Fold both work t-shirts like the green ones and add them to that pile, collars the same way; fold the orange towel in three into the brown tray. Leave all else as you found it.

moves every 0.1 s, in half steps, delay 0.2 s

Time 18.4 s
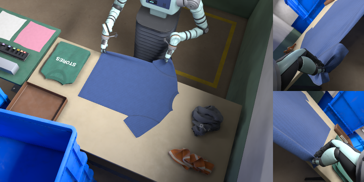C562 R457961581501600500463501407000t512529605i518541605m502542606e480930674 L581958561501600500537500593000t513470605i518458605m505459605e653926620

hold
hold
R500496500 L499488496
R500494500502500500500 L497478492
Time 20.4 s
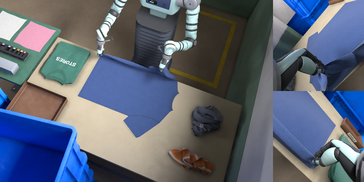C562 R452956570510597523464525410000t512530605i518541605m502542605e473926651 L565934523505599511537488592000t513470605i518458605m505459605e624923583

R494502481510500497500 L476514435504500497500
R494504481510500497500 L476526437504500497500
R494508483511500495500 L477536443504500499500
R496510487509500495500 L480542447502500498500
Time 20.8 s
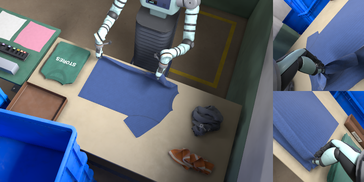C562 R450957566513594531464534413000t512530605i518541605m502542605e472922643 L559937508507598517537482591000t513470605i518458605m505459605e616915572

R495508489506500499500 L485548456500500500500
R497508492 L488550464
R499508496502500498500 L489550472
R499508496 L491548477
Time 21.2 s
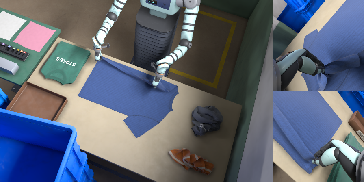C562 R449960563515592537465540415000t512530605i518541605m502542605e471919637 L554947497508598520537478590000t513470605i518458605m505459605e609908565

R499506496 L496544483
R500506498502500500500 L499540488
R500504500 L499530492
R502502500 L499522496
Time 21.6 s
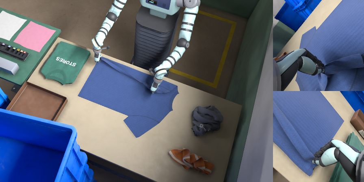C562 R449962561516591539466542416000t512530605i518541605m502542605e470918634 L552959492508598520537479591000t513470605i518458605m505459605e603904563

L500512500
R502498502
hold
hold
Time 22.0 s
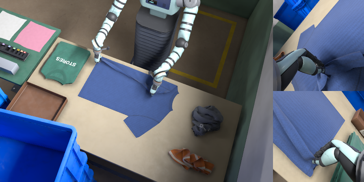C562 R449963561516591539466542416000t512530605i518541605m502542605e471918634 L552963491508598519537479591000t513470605i518458605m505459605e601903562

hold
hold
L504496502
hold
L503496504
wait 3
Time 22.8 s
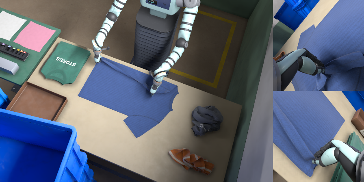C562 R449963561516591539466542416000t512530605i518541605m502542605e471918634 L552962491508598519537480591000t513470605i518458605m505459605e602904563

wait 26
Rt504529487i498484492m502493496 Lt503472487i498517492m499506496
Rt502511495i500503500m501505499 Lt501490495i499499499m499494499
Rt501492499i500515501m501516501 Lt500510499i500483501m499484501
Rt500485500i500519501m500520501 Lt501516500i500481501m499480501
Rt500481500i499518500m501517500 Lt501519500i500482499m500484500
Rt500489500i500512499m500509499 Lt500511500i500489499
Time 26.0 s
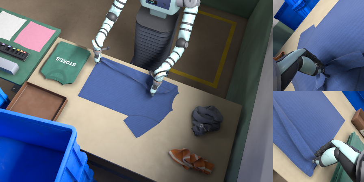C562 R449963561516591539466542416003t513531604i518546606m503547605e471918634 L552962491508598519537480591002t512468604i517455606m504453605e602904563

Ri500505499 Lt500504500i500496499
Lm500499500
hold
Rt500501500 Lt500499500
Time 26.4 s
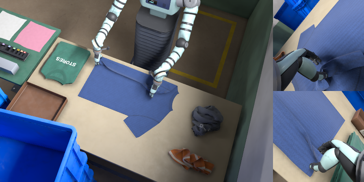C562 R449963561516591539466542416036t513515604i518564605m503563605e471918634 L552962491508598519537480591036t513485604i518437605m504437605e602904563

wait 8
R500484498498500500500 L500486500
R499470496494500501500 L499472496496500501500
R497458492489500505500 L499458494492500503500
R495448489489498505500 L499450492489500505500
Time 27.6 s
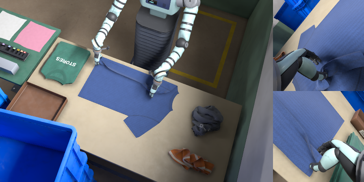C562 R448961561516591538466541416036t513516604i518564605m503563605e470918634 L552961491508598518537480591035t513485605i518437605m504437605e602903562

R494438483487498504500 L497442490489500505500
R493430479485500506500 L497434490491498505500
R489428476485500506500 L497430490494500503500
R489430474485500506500 L495430489494500501500
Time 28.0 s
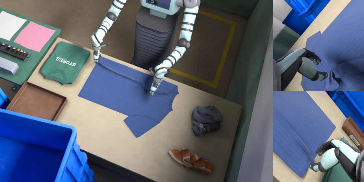C562 R447950557512595529465532412036t513516604i518564605m503563605e469917634 L551950488504599511537488592035t513485605i518437605m504437605e605904562

R489430474487500506500 L495432489494500501500
R489430472487500504500 L495432489496500501500
R490430471485500504500 L497432490496500501500
R490432471485500506500 L497432492496500503500e498472482
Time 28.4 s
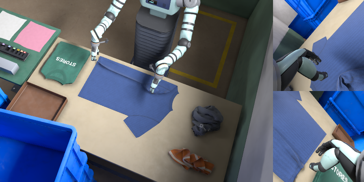C562 R444933550507598518464519409036t513516604i518564605m503563605e466912629 L550933485503600506537493593035t513485605i518437605m504437605e605900559

R488434470487500506500 L499432492496500501500
R488434468487500506500 L499434494496500501500
R490442471487500504500 L499442496496500501500
R491450475489500505500 L499448496496500501500
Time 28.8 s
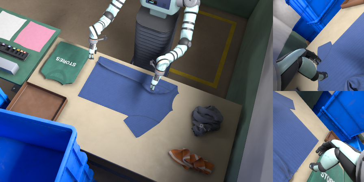C562 R441920543503600509463509407036t513516604i518564605m503563605e465908625 L549920482501600503537497593035t513485605i518437605m504437605e605896556

R493460479492500503500 L500460498
R494472485494500503500 L500470500498500502500
R497484494 L500484500
hold
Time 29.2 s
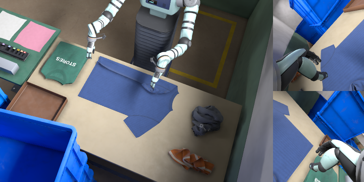C562 R439911537501600502463502407036t513516604i518564605m503563605e463902621 L548911481500600501537499593035t513485605i518437605m504437605e604892554

L502496502
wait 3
R504496502
R503496504
hold
hold
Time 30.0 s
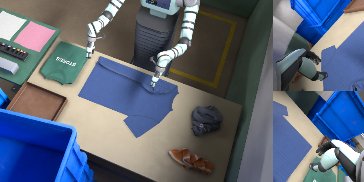C562 R438910536500600501463501407036t513516604i518564605m503563605e463901620 L548910481500600500537500593035t513485605i518437605m504437605e604891554

hold
B503500500
B512500500
B525500500
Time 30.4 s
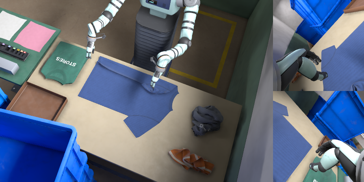C562 R438910537500600501463501407036t513516604i518564605m503563605e463901620 L548910481500600500537500593035t513485605i518437605m504437605e604891554

B536501499
B545501499
B551501499
B553501500
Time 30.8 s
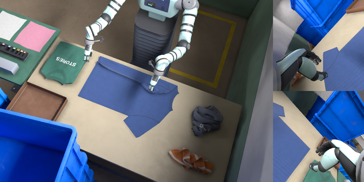C562 R434909526500600500463500407036t513516604i518564605m503563605e459901611 L544909470500600500538500593035t513485605i518437605m504437605e600891545

B551501500
R505492509498500500500 B545500499
B537500499
B526501500
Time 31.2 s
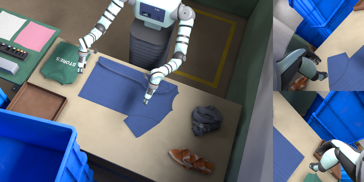C562 R425910503500600501463501407036t513516604i518564605m503563605e451901590 L535910447500600501538499593035t513485605i518437605m504437605e592891524

B514501500
hold
hold
L503494508
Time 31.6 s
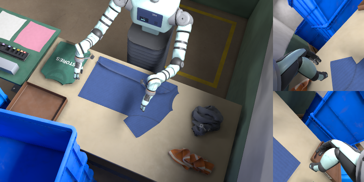C562 R422911494501600500463501407036t513516604i518564605m503563605e447902579 L531910438500600501538499593035t513485605i518437605m504437605e588892512

R500498500
hold
hold
hold
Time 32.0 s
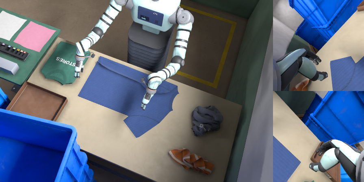C562 R422910496500600500463500407036t513516604i518564605m503563605e447901579 L532910440500600500538500593035t513485605i518437605m504437605e588891512

hold
hold
R501500504 L501500504
R502512500e499512496 L502512502e492514499
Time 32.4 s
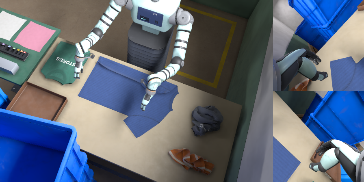C562 R422910495500600500463500407036t513516604i518564605m503563605e447902579 L532910439500600500538500593035t513485605i518437605m504437605e588891512

R500526498e497528494 L500526500e490532499
R500536500e497542494 L500538498e490546497
R500542500e497546496 L500544500500500500500e492552497
R502548502e496548498 L502550502e494556497
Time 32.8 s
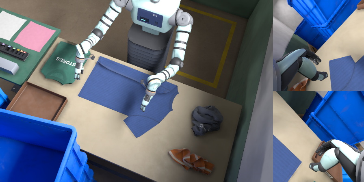C562 R422915495500600500463500407036t513516604i518564605m503563605e447905579 L532915439500600500538500593035t513485605i518437605m504437605e587895512

R504542502500500500500e495546495 L502542502500500500500e495552495
R502536502e495544493 L501534504e493548493
R502532502e495542491 L502530502e493548493
R502534502e495544491 L502534502e493548493
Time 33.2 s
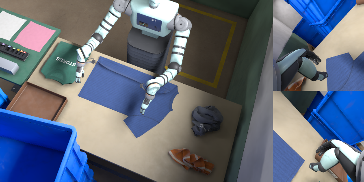C562 R422927495500600501463501407036t513516604i518564605m503563605e446919579 L531927439500600501538499593035t513485605i518437605m504437605e586910512

R502538502e495546493 L502538502e495550493
R502534502e493544491 L502536502e495550491
R502534502502500500500e493544491 L502534502e493550491
R502534502e493544491 L502534502e491550493
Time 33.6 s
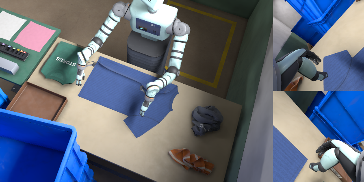C562 R422936495501600501463501407036t513516604i518564605m503563605e444929578 L532936439500600501538499593035t513485605i518437605m504437605e585922511

R502534502e493546493 L502536502e491550493
R500532502e491546493 L502534502e491550491
R502534502e489548493 L502532502e489552491
R502536502e489550493 L502534502e487554490
